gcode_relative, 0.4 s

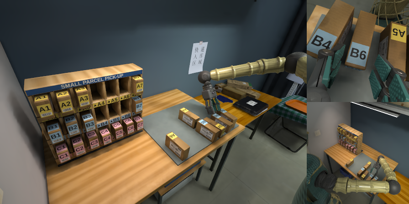R 564 -491 103, -53 15 -83, 28 96 0, 56. Base. Camera 393 433 649, 51 -69 -51, -79 -61 4

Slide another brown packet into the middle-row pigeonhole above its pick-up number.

G91 G1 X0.3 Y0.3 Z-45.6
